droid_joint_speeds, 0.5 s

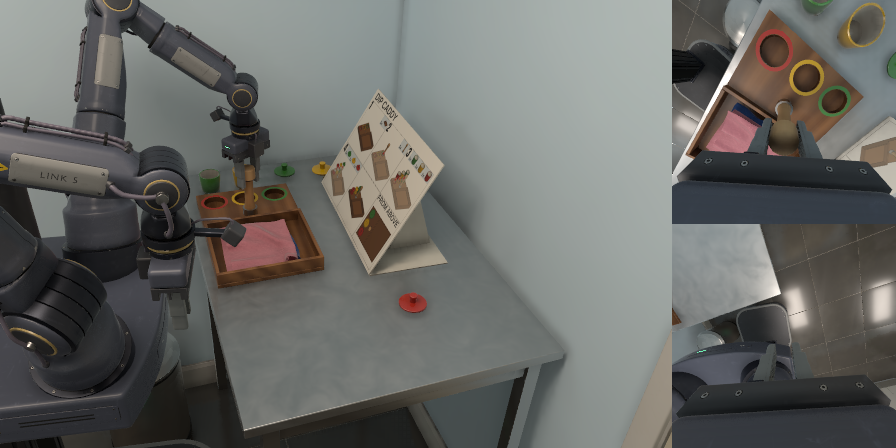R joints 25 -23 29 130 -9 71 10, 235 -228 272, 0 0 -100, -8 -100 0, 22. L joints 69 24 48 112 -46 53 -45, 359 404 123, 0 0 -100, 77 64 0, 34. Torso joints 574. Base. Camera 325 -945 900, 15 81 -56, 99 -17 2

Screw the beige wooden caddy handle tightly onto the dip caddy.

[0.00, 0.00, 0.00, 0.00, 0.00, 0.00, 0.00, 0.80, 0.00, 0.00, 0.00, 0.00, 0.00, 0.00, 0.00, 0.51, 0.000, 0.000, 0.000, 0.000]
